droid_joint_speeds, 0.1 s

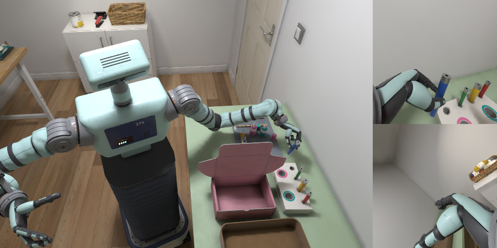R joints -1 79 32 136 85 -26 120, 413 -243 1268, 29 95 10, 96 -29 -2, 81, tips 13 -10 103, 18 89 104, 3 90 105. L joints -5 30 67 101 84 -86 57, 304 658 943, 69 -34 -64, -42 -91 3, 6, tips 14 -26 104, 13 -52 105, 5 -38 53. Torso joints 249. Base. Camera 751 -40 1804, -65 26 -72, 39 92 -2

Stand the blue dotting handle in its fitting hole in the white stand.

[0.00, 0.00, 0.01, 0.00, 0.01, 0.00, -0.01, 0.00, 0.000, 0.000, 0.000, 0.000, 0.000, 0.000, 0.000, 0.000, 0.000, 0.39, -0.30, 0.00, -0.29, -0.05, 0.35, -0.44, 1.00, 0.000, 0.000, 0.000, 0.000, 0.000, 0.000, 0.000, 0.000, 0.000, -0.002, 0.000, 0.000, 0.00]
